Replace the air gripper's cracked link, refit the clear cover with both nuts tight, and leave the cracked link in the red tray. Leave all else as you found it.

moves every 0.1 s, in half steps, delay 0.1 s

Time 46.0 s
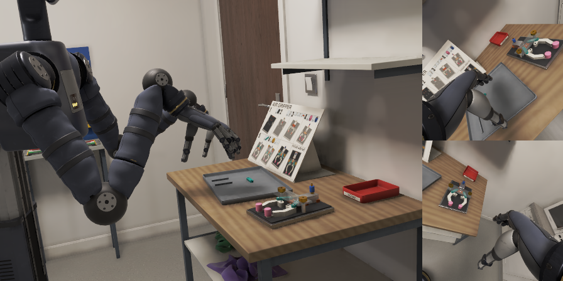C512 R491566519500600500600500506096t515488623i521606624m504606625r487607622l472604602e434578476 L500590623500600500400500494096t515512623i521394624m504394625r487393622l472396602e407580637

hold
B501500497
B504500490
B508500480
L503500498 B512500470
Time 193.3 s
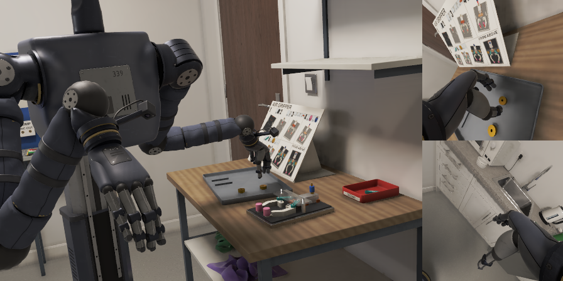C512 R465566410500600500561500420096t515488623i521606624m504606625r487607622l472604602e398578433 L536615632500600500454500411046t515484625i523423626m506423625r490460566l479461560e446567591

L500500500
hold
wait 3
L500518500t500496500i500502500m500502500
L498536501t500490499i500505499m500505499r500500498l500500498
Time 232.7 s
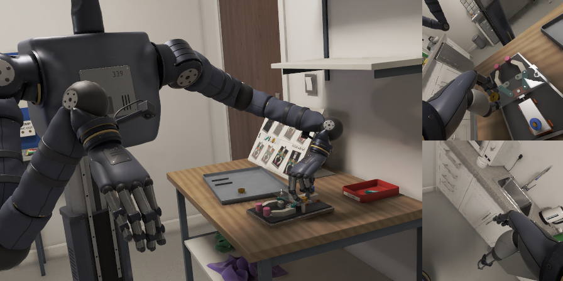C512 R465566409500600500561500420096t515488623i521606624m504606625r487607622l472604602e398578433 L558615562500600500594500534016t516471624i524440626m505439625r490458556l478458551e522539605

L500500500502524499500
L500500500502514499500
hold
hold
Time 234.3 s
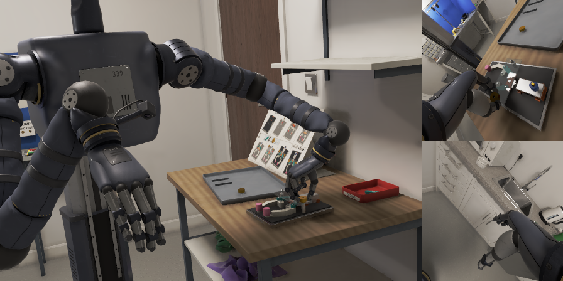C512 R465566410500600500561500420096t515488623i521606624m504606625r487607622l472604602e398578433 L558615562500600500597500477016t516471624i524440625m506439624r490457556l478458551e531533600

L500500500500512500500
L500500500500524500500
L500500500500534500500t498484495i498512496m500506498
L500500500500538500500
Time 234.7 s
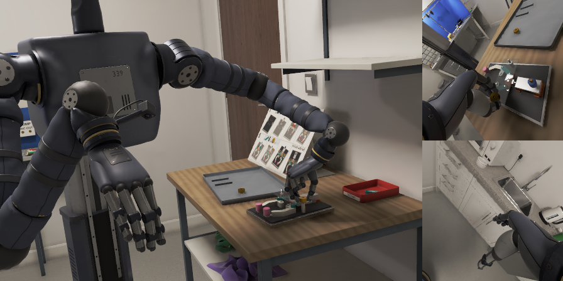C512 R465566410500600500561500420096t515488623i521606624m504606625r487607622l472604602e398578433 L558615562500600500593500463016t516471624i524440625m506439624r490457556l478458551e533531599

L500500500500536500500
L500500500500530500500
L500500500500524500500
L500500500500518500500
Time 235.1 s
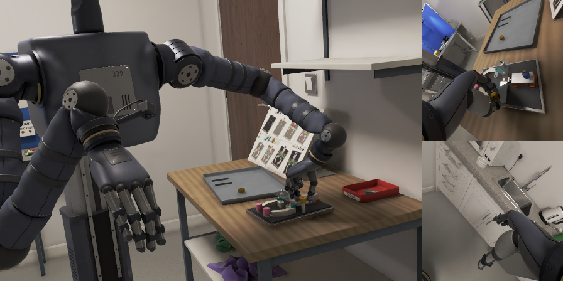C512 R465566410500600500561500420096t515488623i521606624m504606625r487607622l472604602e398578433 L558615562500600500583500444016t517471624i524440625m506440625r490457556l478458551e535530598

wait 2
Lt496488497i498509497m501504499
Lt499496499i499503499m500501499
Lt500501500i500499500m500499500
Lt500502500i500498500m500498500
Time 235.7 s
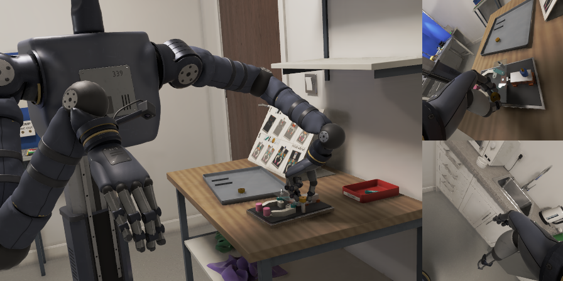C512 R465566410500600500561500420096t515488623i521606624m504606625r487607622l472604602e398578433 L558615561500600500580500440018t518472624i524438626m506439625r490457556l478458551e535529597

Lt499503500i500497500m500497500
Lt500504500i500496500m500496500
Lt499511500i500486500m500486500r500501504l501501504
L500500500t498508500r500501503l500501503
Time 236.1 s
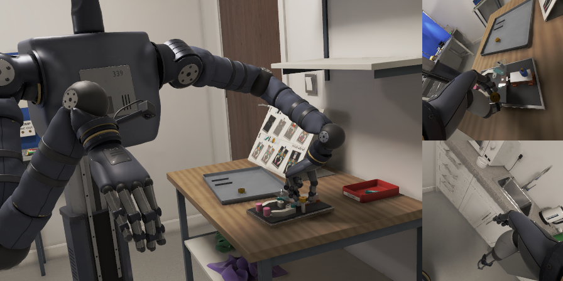C512 R465566410500600500561500420096t515488623i521606624m504606625r487607622l472604602e398578433 L558615562500600500580500440031t517478624i524432626m506432625r490458557l478459551e535529597

Lr500502506l501502505
Ll500501503
Ll500500503
Lm501500500r500500502l500500503
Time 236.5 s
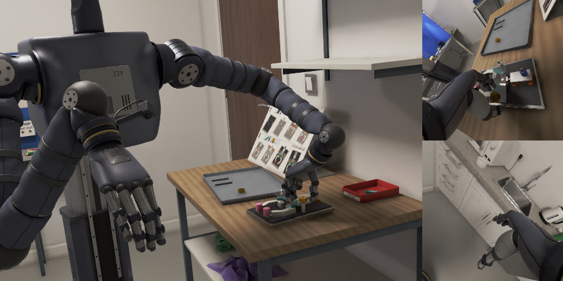C512 R465566410500600500561500420096t515488623i521606624m504606625r487607622l472604602e398578433 L558615562500600500580500440045t516483624i524423626m506423625r490460562l478460556e535529597

Lr500500502l501500502
Lr500500502
Lr500500502l501500501
Lr500500502
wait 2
L500500500500492500500
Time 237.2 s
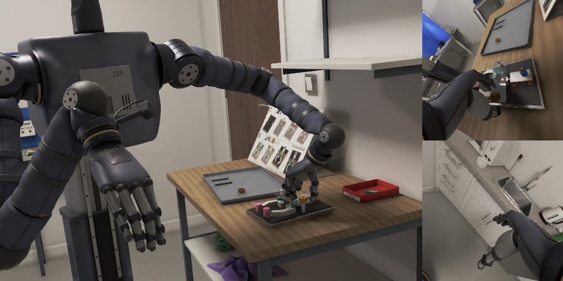C512 R465566410500600500561500420096t515488623i521606624m504606625r487607622l472604602e398578433 L558615562500600500580500440045t515483624i524423626m507423625r490460566l479460559e535529597

L500500500500482500500
L500500500500466500500
L500500500500450500500
L500500500500432500500
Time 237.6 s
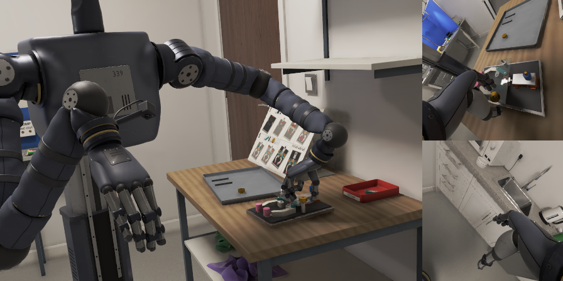C512 R465566409500600500561500420096t515488623i521606624m504606625r487607622l472604602e398578433 L558615562500600500590500456045t515483624i524423626m507423625r490460566l479460559e534530598

L500500500500420500500t500496500i500505499m500504500
L500500500500424500500t500495500i500506499
L498500501500436500500i500505500m500504500
L498500501500450500500t499496500i500504500m500504500
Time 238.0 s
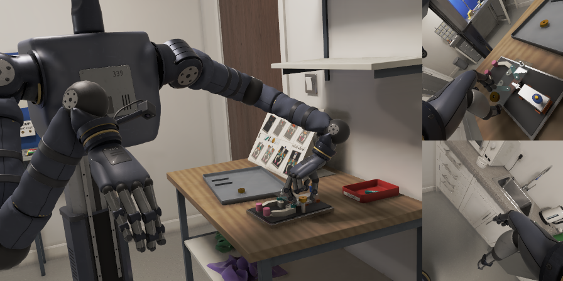C512 R465566410500600500561500420096t515488623i521606624m504606625r487607622l472604602e398578433 L558615562500600500599500515036t516479624i524428625m507427625r490460566l479460559e526537603

L500500500500466500500i500504500m500504500
L500500500500482500500t500497500i500504500m500504500
Lt500496500i500504500m500504500
L500500500i500504500m500504500
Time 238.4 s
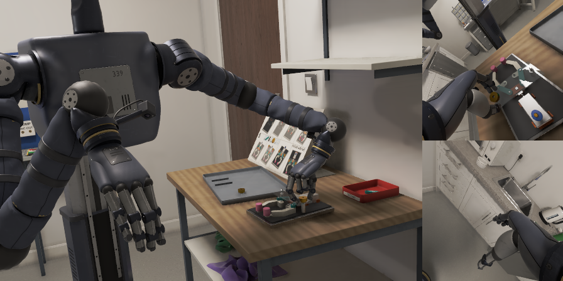C512 R465566410500600500561500420096t515488623i521606624m504606625r487607622l472604602e398578433 L558615562500600500595500531029t515476624i524433625m507431625r490460566l479460559e523539604

Lt500496500i500504500m500504500
Lt500496500i500504500m500504500
Lt500496500i500504500m500502500
Lt500501500i500505500m500499500
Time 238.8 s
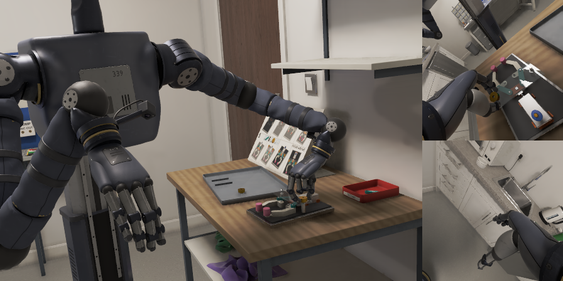C512 R465566410500600500561500420096t515488623i521606624m504606625r487607622l472604602e398578433 L558615562500600500595500531021t515472624i524437625m507435625r490460566l479460559e523539604

Lt500494499i499502499m500503499r500500499
L500500500500502500500t501488497i499504499m499506498r500500497l500500497
L500500500500512500500t501492498i499502499m499505499e511490498
L500500500500524500500t501491497i499504498m500505498r500500497
L499500498500532500500t501490497i499505498m500505498r500500497l501499498
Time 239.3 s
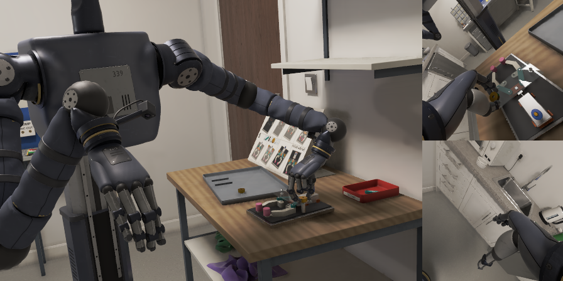C512 R465566410500600500561500420096t515488623i521606624m504606625r487607622l472604602e398578433 L558615562500600500597500525018t515470624i524438625m506436625r490460563l479460557e525537604

L499498498500536500500t500489497m500506498l501499498
L500498500500534500500m500505498r500500497l501499498
L500498500500530500500t498489497l500500498
L499498498500524500500t497489497r500499497l500500498
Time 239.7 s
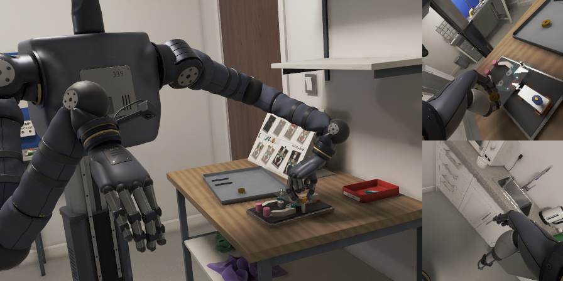C512 R466566410500600500561500420096t515488623i521606624m504606625r487607622l472604602e398578433 L558615562500600500600500503017t518470624i523439625m506437625r490460560l479459554e528535602

L499498498500518500500t496489497l500500498
Lt496487496i499506498m500505498r500499498l500499498
Lt496485495i499507498m500506498r500499498
Lt495484495m500507498
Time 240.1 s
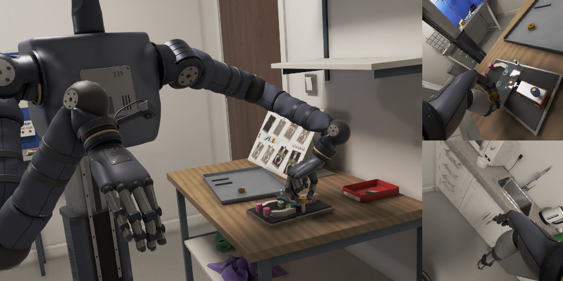C512 R466566410500600500561500420096t515488623i521606624m504606625r487607622l472604602e398578433 L558615562500600500599500490016t518469624i523439625m506437624r490459557l478459551e530534601

Lr499499499
Lt496488496i499505498m500505498
Lt499496499i500502499m500502499r500499500
L499500498t500501500i500499500m500499500r501500500
Lt500502500i500498500m500498500
Lt499503500i500497500m500496500r500501500
Lt499504500i500496500m500495500
Lt498511500i500488500m500489500r499500503l500502504
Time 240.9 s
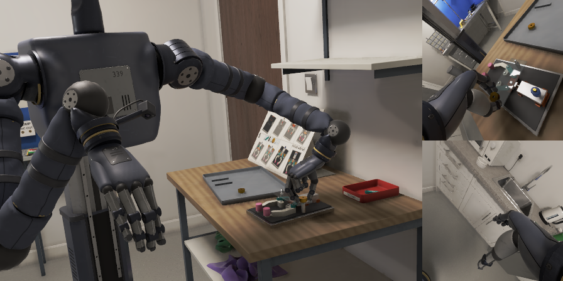C512 R465566410500600500561500420096t515488623i521606624m504606625r487607622l472604602e398578433 L558615562500600500599500490021t519472624i524436625m506435625r491458556l478458551e530534601

Lt497510500r500501504l500501503
Li500492500m500493500r500501507l500501506
Ll501501504
Lt499501500r500500504l501501504
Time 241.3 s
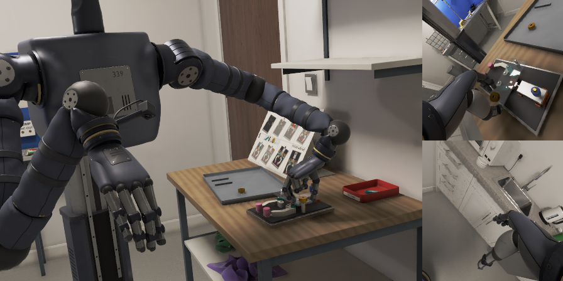C512 R465566410500600500561500420096t515488623i521606624m504606625r487607622l472604602e398578433 L558615561500600500599500489043t516483624i524425625m506424625r490460562l478460556e530534601

Ll500500502
Lr500500502
Ll500500501
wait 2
L500492500
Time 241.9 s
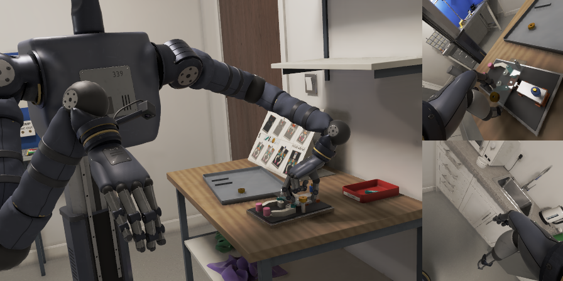C512 R465566410500600500561500420096t515488623i521606624m504606625r487607622l472604602e398578433 L558615562500600500599500490045t515483624i524424625m506423625r490460566l478461560e530534601

L500482500
L498468501
L495460503500496500500i500499500
L483466521500476500500
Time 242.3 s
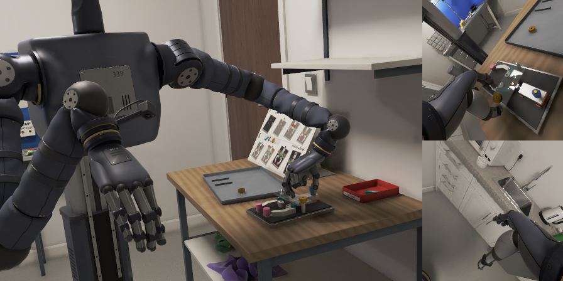C512 R466566410500600500561500420096t515488623i521606624m504606625r487607622l472604602e398578433 L558610562500600500599500490045t515483624i524424625m506423625r490460566l478461560e529533602

L470478545500450500500
L457490568500426500500e391530557
L447498582500408500500e368530555
L442500590500402500500e352532545
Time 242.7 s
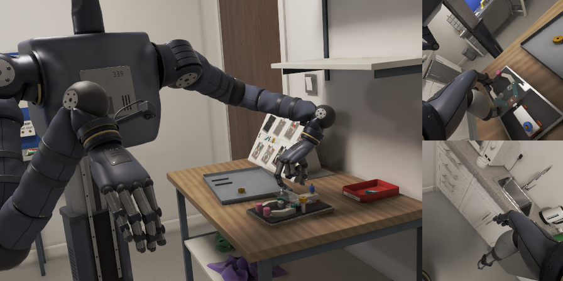C512 R466566410500600500561500420096t515488623i521606624m504606625r487607622l472604602e398578433 L550606575500600500591500541045t515483624i524423625m506423625r490460566l478461560e506538614

L442500590500402500500e345546520
L443500587500402500500e347546502
L442500585500402500500e355548482
L442500585501402502500e366540470
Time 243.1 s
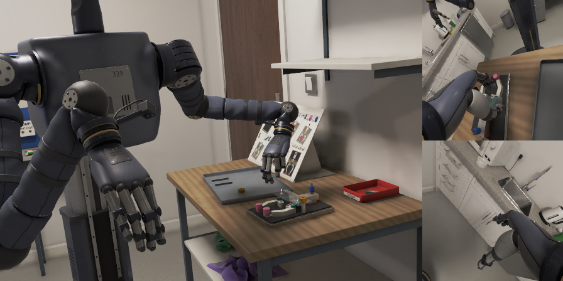C512 R465566410500600500561500420096t515488623i521606624m504606625r487607622l472604602e398578433 L539606592500600500548500588045t515483624i524423625m506423625r490460566l478461560e481545617

L442502585500402500500e380542455
L443502587502402499500e390530451
L442500585500402500500e403522450
L444500586501404502500e419530441
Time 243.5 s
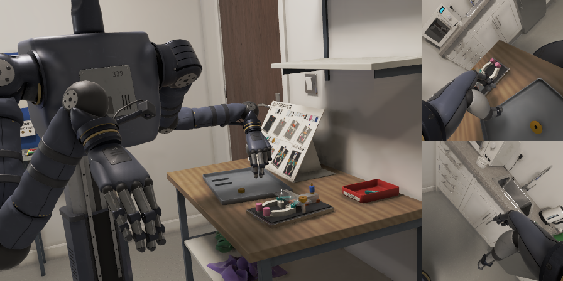C512 R465566410500600500561500420096t515488623i521606624m504606625r487607622l472604602e398578433 L525606613500600499466501594045t515483624i524423625m506423625r490460566l478461560e450554606

L447506582501410502500e435530443
L459520561502430499500e454522454
L474534540502454499500e480526460
L489540519502476499500e505536465
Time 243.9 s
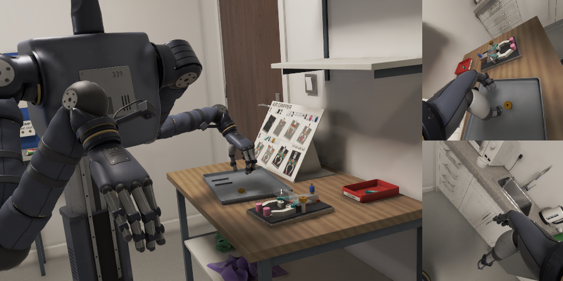C512 R465566410500600500561500420096t515488623i521606624m504606625r487607622l472604602e398578433 L516608626500600500425500566045t515483624i524423625m506423625r490460566l478461560e440559597

L499540506e518536473
L503526501501500502500e514522485
hold
hold
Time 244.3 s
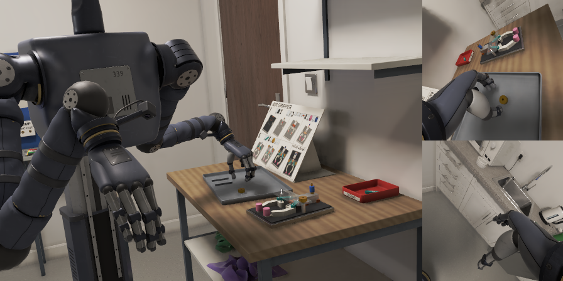C512 R466566410500600500561500420096t515488623i521606624m504606625r487607622l472604602e398578433 L515615628500600500421500561045t515483624i524423625m506423625r490460566l478461560e442565591

hold
hold
L500500500
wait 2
L498518501t500498500i500501500m500501500e509514489
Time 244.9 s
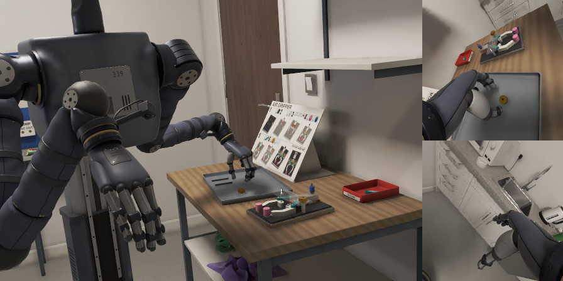C512 R465566410500600500561500420096t515488623i521606624m504606625r487607622l472604602e398578433 L515615628500600500421500561045t515483624i524423625m506423625r490460566l478461560e442565591

L497536499t500495500m500502500e520526479
L499544498t500499500m500501500e518524480
L500542500t500495500i500502501m500502500r500500499l500500499
L500534500t500498500m500503500r499500500l501500500
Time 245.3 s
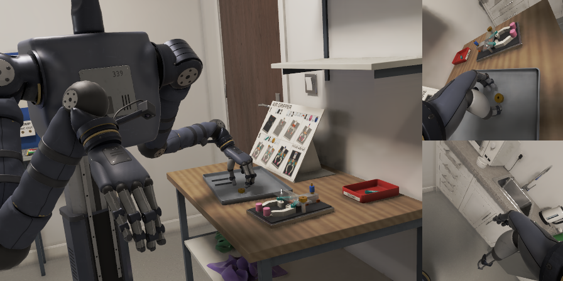C512 R466566410500600500561500420096t515488623i521606624m504606625r487607622l472604602e398578433 L515623628500600500421500561041t515481624i524424625m506425625r490460566l478461560e445569588

L498522501t500496500i500504500m500504500
L498510501t499496500i500506500m500504500r500500501
Li500506500m500504500
Lt500496500i500505500m500504500
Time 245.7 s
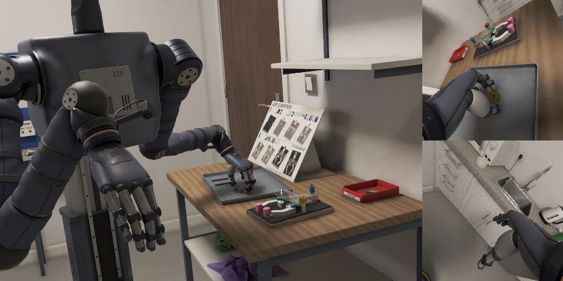C512 R465566410500600500561500420096t515488623i521606624m504606625r487607622l472604602e398578433 L515627628500600500421500561032t515476624i524429625m506429625r490460566l479461560e447570588

Lt500496500i500506500m500504500
L500500500t500496500i500505500m500504500
Lt500496500i500505500m500504500
Lt500496500i500506500m500504500
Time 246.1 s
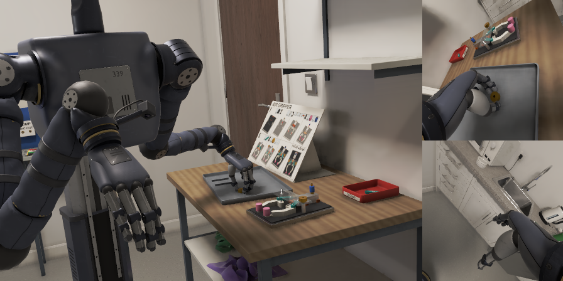C512 R465566410500600500561500420096t515488623i521606624m504606625r487607622l472604602e398578433 L515627628500600500421500561022t515472624i524436626m506434625r490460566l479461560e447570588

Lt500501500i500501500m500504501
Lt500498499i500503499m500501500
Lt501490497i499506498m500503498r500500498l500500499
Lt502482495i499508497m500505497r500500497l500500497
Lt501486496i499507498m500504498r500500497
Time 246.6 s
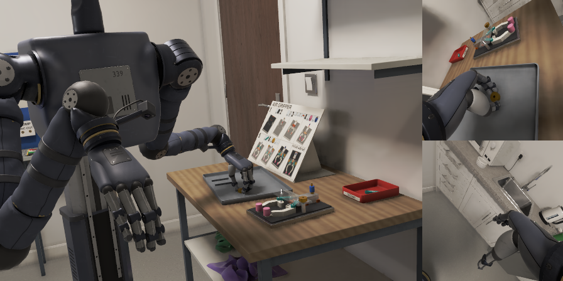C512 R465566410500600500561500420096t515488623i521606624m504606625r487607622l472604602e398578433 L515627628500600500421500561018t515471624i524438626m506437625r490460565l479461559e447570588

L500498500m500505498r500500497l501500497
L500486500r500500497
L500472500t502488497i498508498r500500497l501499498
L500460500r500500497l500500498e499502496
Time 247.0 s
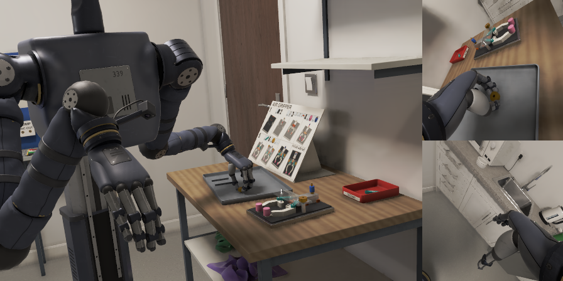C512 R465566410500600500561500420096t515488623i521606624m504606625r487607622l472604602e398578433 L515624628500600500421500561017t515470624i525438626m506437625r490460561l479461555e446570588

L499458498e506510491
L499472498r500499497l500500498e506508494
hold
hold
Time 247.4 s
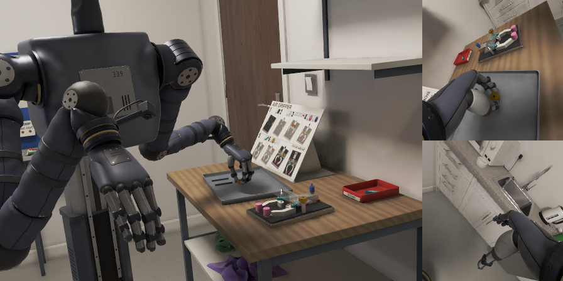C512 R465566409500600500561500420096t515488623i521606624m504606625r487607622l472604602e398578433 L515618628500600500421500561018t515470624i524438626m506437625r490459558l479460553e447571587

Lr499499499l500499499
L500498500500498500500
L500484500500480500500e503516476
L502466499499460498500r500499499l500499499e514536449
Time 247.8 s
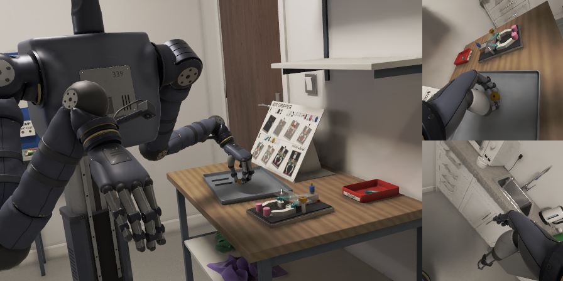C512 R465566410500600500561500420096t515488623i521606624m504606625r487607622l472604602e398578433 L515617628500600500417500556018t515470624i524438626m506437625r490459557l478459552e447572585

L507452493499438498500e534556422
L513446484500422500500t502486496i498509497m500506498r500499499e561566401
L531462460501418502500t503484495m500507497r500499499e588568380
L553480435501424502500t503482495i498511497m500508497e610558363
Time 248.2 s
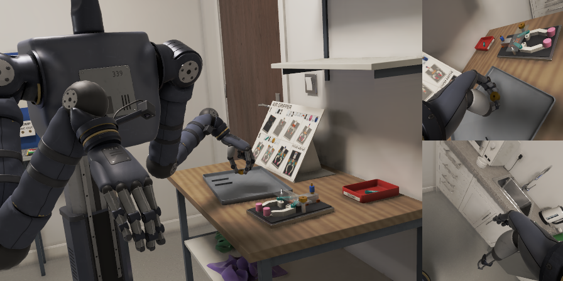C512 R465566410500600500561500420096t515488623i521606624m504606625r487607622l472604602e398578433 L517607625501600500401501514017t515470624i524438626m506437625r490458556l478458551e454582571

L564492420500430500500e629538348
L568496418500434500500i498511496e639512338
L568498418500436500500e643480333
L566498419501438502500e643446329
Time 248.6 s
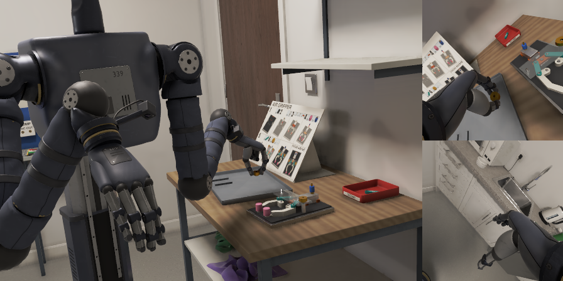C512 R465566410500600500561500420096t515488623i521606624m504606625r487607622l472604602e398578433 L530606609501600500407501463017t515470624i524438626m506437625r490457556l478458551e480590539

L562498424501442502500e634414334
L558496429501448502500e622386348
L549496440501458502500e598382381
L539498457501468502500e569396417
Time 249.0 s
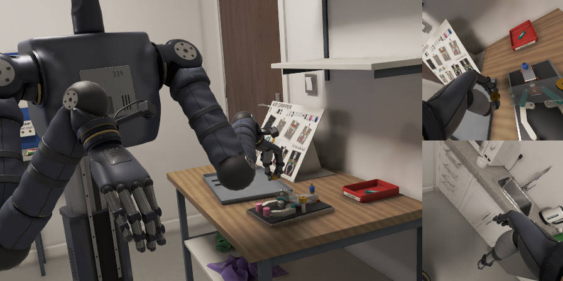C512 R466566409500600500561500420096t515488623i521606624m504606625r487607622l472604602e398578433 L544606591501600499433500426017t515470624i524438626m506437625r490457556l478458551e512567498

L523500477501482502500e539434454
L509500492t502484495i498509497m499506498e515472483
Lt502488496i498507497m499504498
Lm500504498
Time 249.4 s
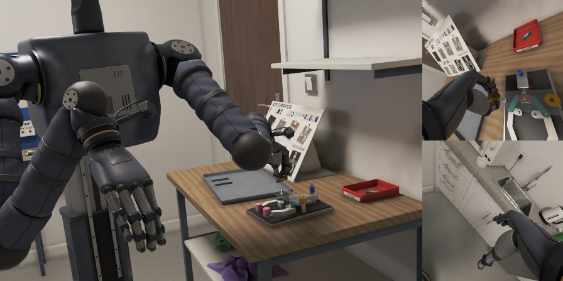C512 R465566410500600500561500420096t515488623i521606624m504606625r487607622l472604602e398578433 L546606588500600500439500421017t515470624i524438626m506437625r490457556l478458551e517559493

hold
Lt501488497i499508498
hold
hold
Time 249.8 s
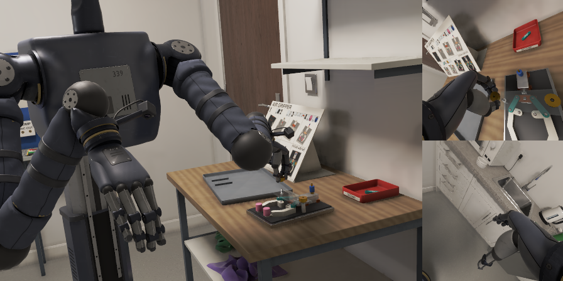C512 R465566410500600500561500420096t515488623i521606624m504606625r487607622l472604602e398578433 L546606588500600500439500421018t515470624i524438625m506437624r490457556l478458551e517559493

hold
L499512498e509490496
L499524496e514482493
L499526496500498500500e507490496
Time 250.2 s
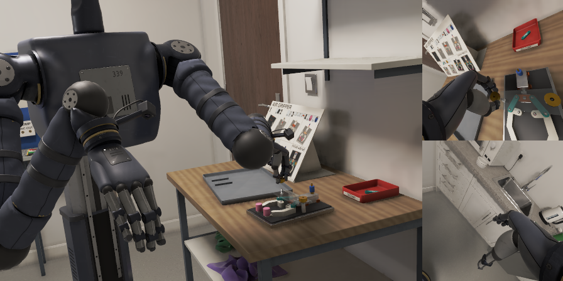C512 R465566410500600500561500420096t515488623i521606624m504606625r487607622l472604602e398578433 L546609587500600500438500421018t515470624i524438625m506437624r490457556l478458551e519557492

L499520498e498500497
L500516500e494504499
L500512500e496504501
L500510500e496504501
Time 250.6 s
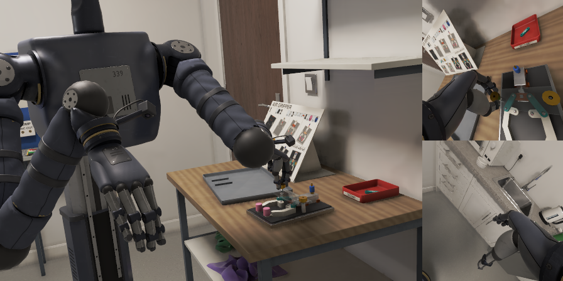C512 R465566410500600500561500420096t515488623i521606624m504606625r487607622l472604602e398578433 L546612587500600500439500421017t515470624i524438625m506437624r490457556l478458551e519557492

L500510500e496504501
Le497502499
hold
hold
